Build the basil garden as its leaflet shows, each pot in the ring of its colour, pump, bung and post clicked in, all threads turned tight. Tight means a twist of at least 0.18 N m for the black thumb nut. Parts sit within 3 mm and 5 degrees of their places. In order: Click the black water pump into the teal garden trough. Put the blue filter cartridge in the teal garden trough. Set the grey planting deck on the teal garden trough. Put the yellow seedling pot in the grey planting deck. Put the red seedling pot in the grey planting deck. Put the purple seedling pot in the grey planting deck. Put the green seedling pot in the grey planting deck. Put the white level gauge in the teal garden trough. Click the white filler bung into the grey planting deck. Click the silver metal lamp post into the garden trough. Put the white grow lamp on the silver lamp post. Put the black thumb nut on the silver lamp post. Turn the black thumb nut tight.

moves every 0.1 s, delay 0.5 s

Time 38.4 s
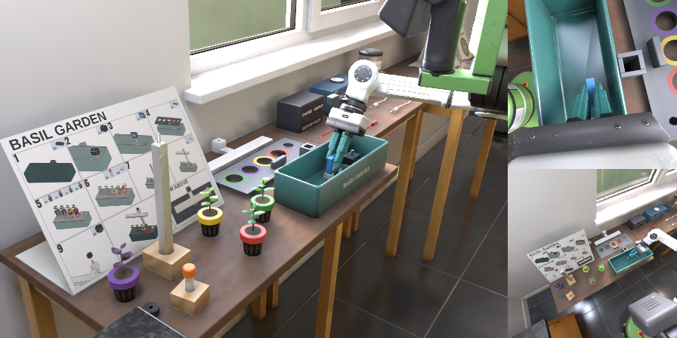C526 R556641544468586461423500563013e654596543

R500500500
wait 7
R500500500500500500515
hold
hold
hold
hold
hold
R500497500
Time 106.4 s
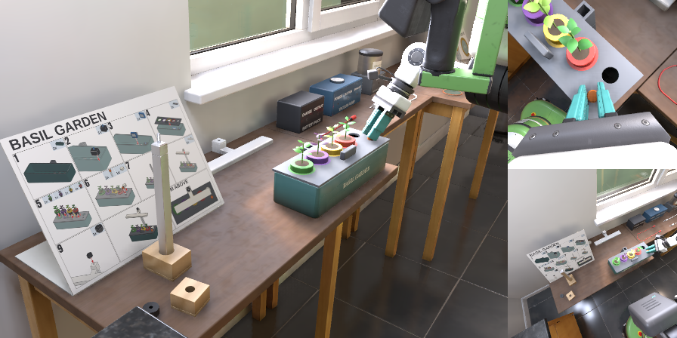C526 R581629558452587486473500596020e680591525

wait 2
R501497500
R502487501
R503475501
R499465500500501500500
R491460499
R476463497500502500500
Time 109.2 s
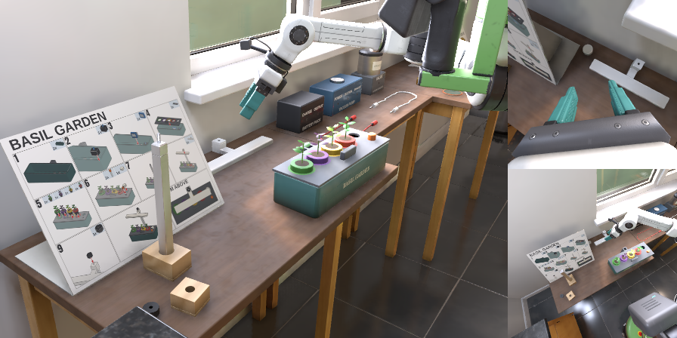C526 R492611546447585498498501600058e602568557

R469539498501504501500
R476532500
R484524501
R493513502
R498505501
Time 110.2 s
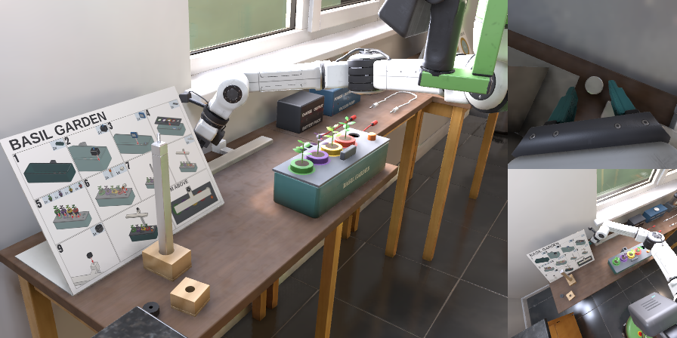C526 R459642542446584504507500600058e572582546

R491513502
R491512501
R492512501
R494510500
R497506501
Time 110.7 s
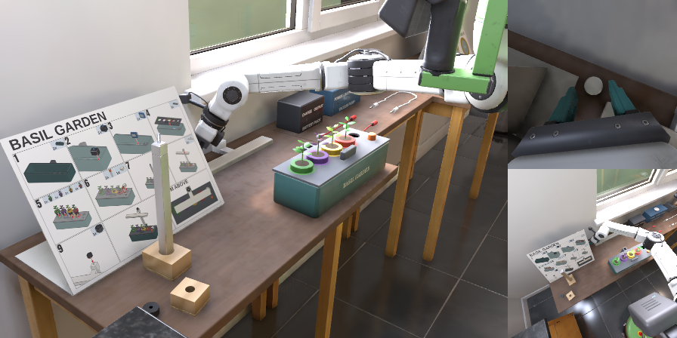C526 R458643542446584504507500600058e571584544

hold
hold
R500499500500500500469
hold
hold
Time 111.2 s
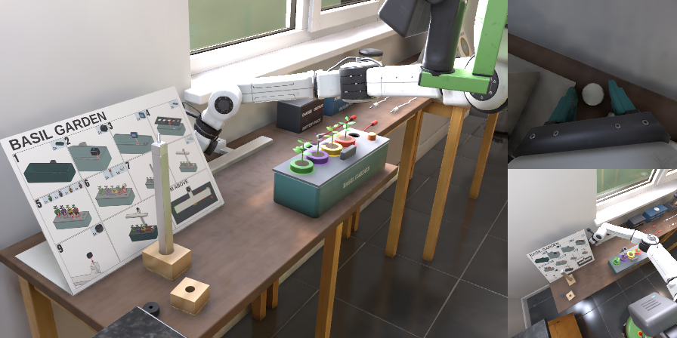C526 R454649543446584504507500600058e567586541

hold
hold
hold
hold
hold
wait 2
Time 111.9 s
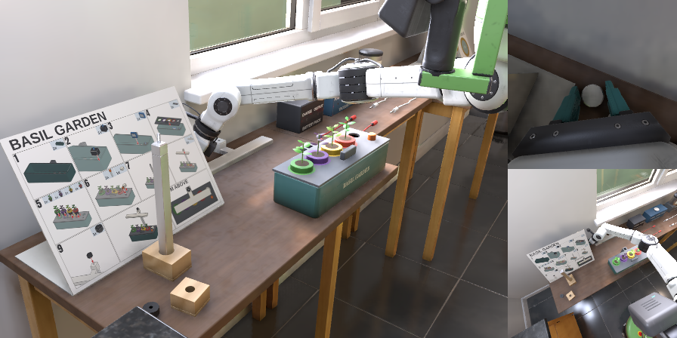C526 R454650543446584504507500600040e567587541

R504489499
R510479500
R520475504500499500500
R529478506500498500500
R538479510500496500500
R545482513499495500500
R549484514499494500500
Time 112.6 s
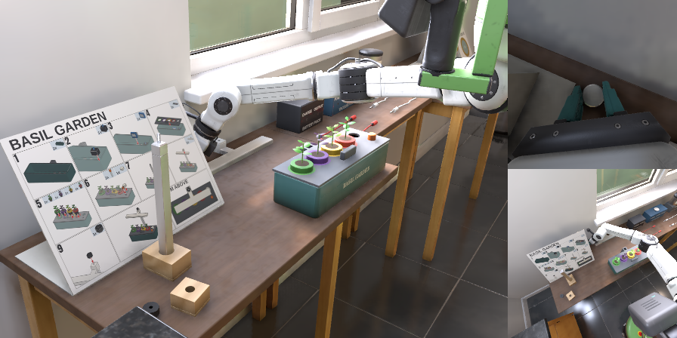C526 R455647543446584504507500600038e569584543

R550484514500494500500
R550483514500495499500
R549483515499495499500
R549484514499494499500
R550485515500494500500
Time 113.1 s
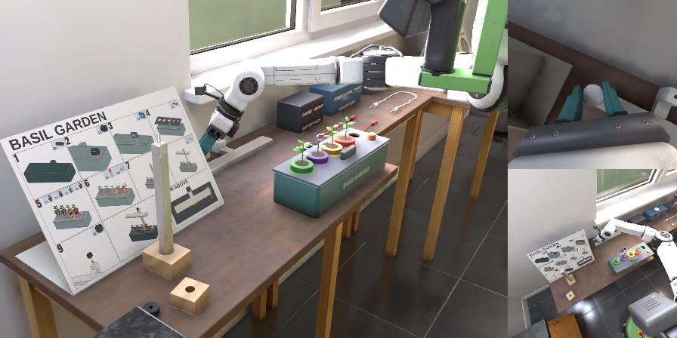C526 R471637547445584502503500600038e585581551

R550484515500494500500
R549484515499494500500
R549485516499494500500
R549485516500495500500
R550485516500495500500e540502490
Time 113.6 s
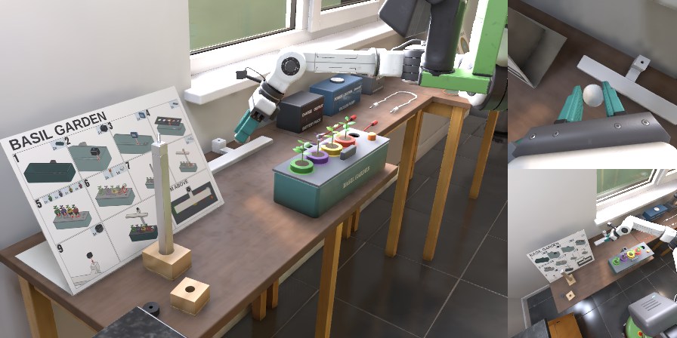C526 R499627555446584496492500600038e616578557

R550486517499495500500
R550487517499494500500
R550488516500494499500
R550489514500494499500
R551492510500493500500
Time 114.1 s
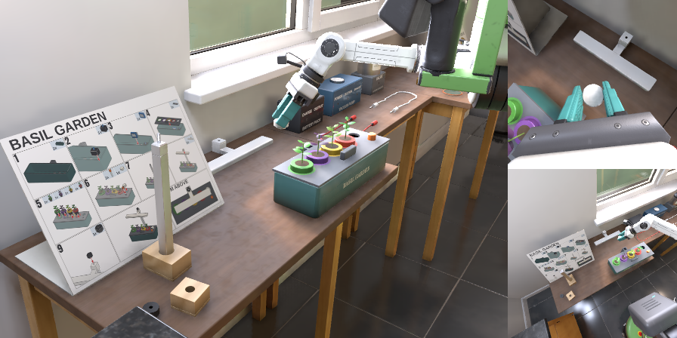C526 R523620563446584491483500599038e636578555

R551500501499494500500
R547508492499495500500
R535515485500496500500
R523520483500497500500
R511522486500498499500
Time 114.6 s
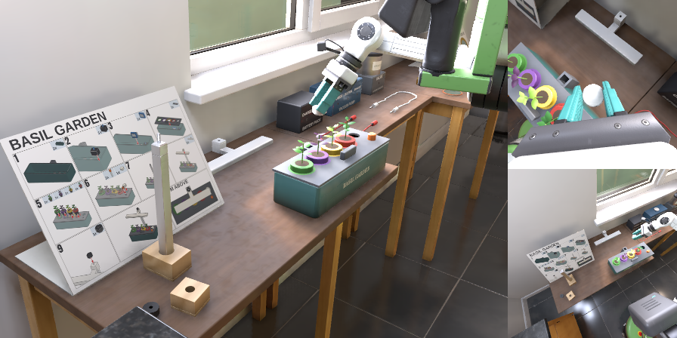C526 R552613572448584485472500596038e659578546

R504519491
R500512495
R500504498
hold
hold
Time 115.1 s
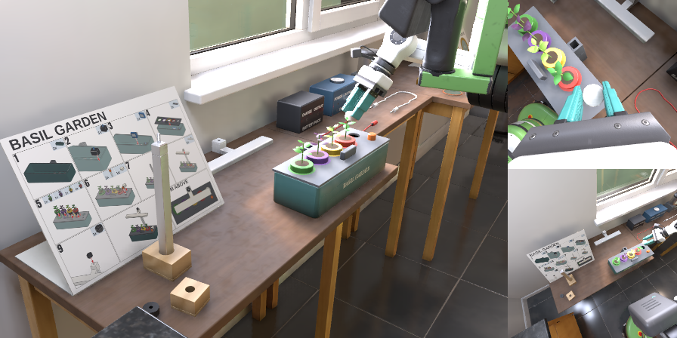C526 R571620566448583481465500594038e671585536

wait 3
R500504500
R500509500
R500510500
R500508500
R500504500
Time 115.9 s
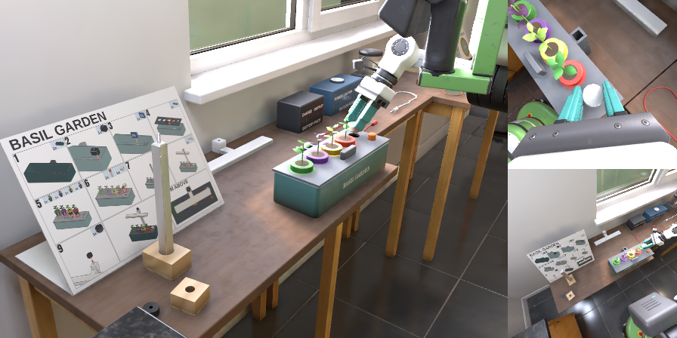C526 R571624564449584481465500594038e672587535

hold
R500500500
hold
hold
R500504500
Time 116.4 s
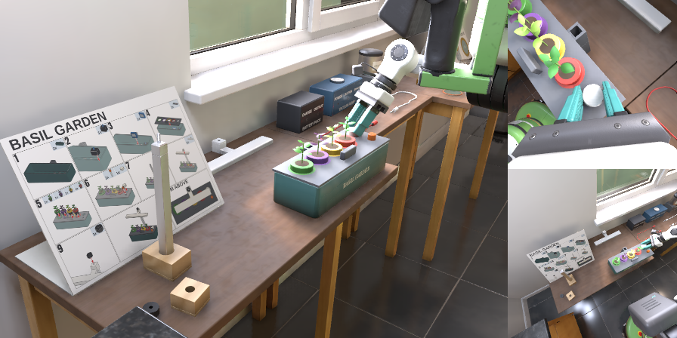C526 R571628564449584481465500594038e672589534

R500507500
R500510500
R500512500
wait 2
R500507500
R500503500
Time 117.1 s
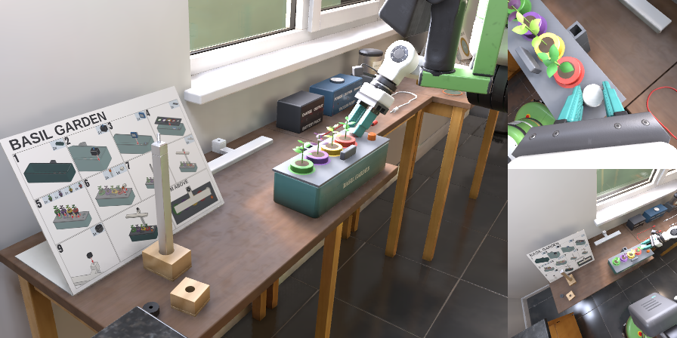C526 R571628564448583481465500594038e672589534

R500500500
R500498500
R500497500
hold
hold
hold
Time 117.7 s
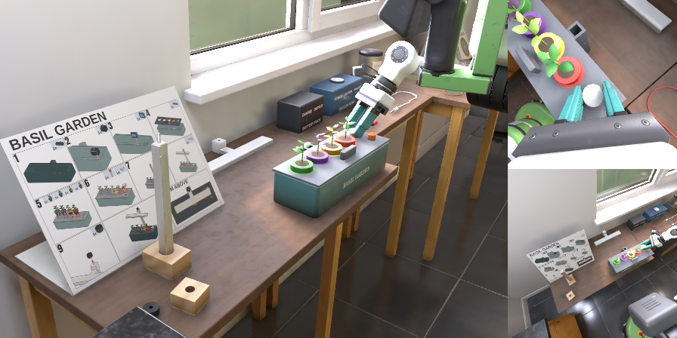C526 R571628564448583481465500594038e672590534

R500499500
hold
hold
R500499500500500500514
hold
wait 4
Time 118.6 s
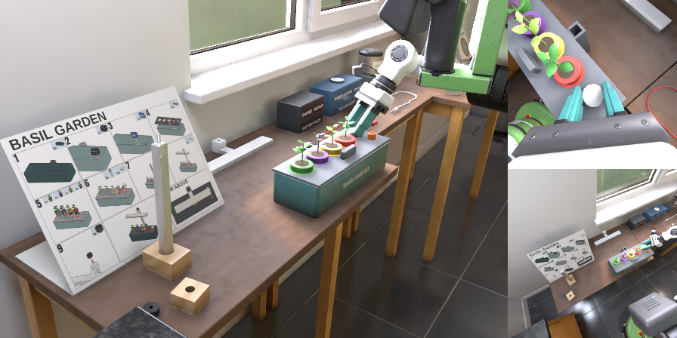C526 R571628564449584481465500594038e672589534

R501494500
R503483501
R502472500
R499464497499498500500
R492461490499497501500
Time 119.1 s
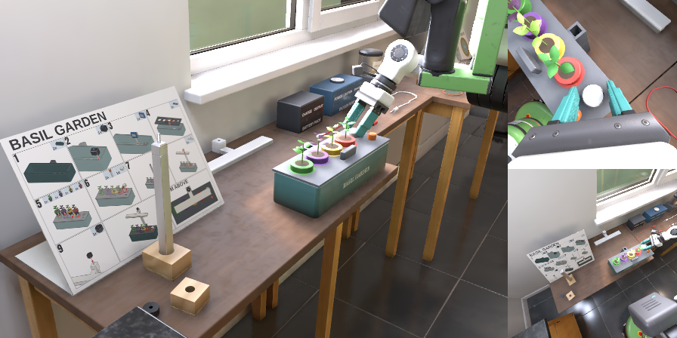C526 R571628564449584481465500594052e672589534

R483462480499496501500
R473468471499496501500
R466477466499497501500
R463485462499496502494
R462489460498493502500
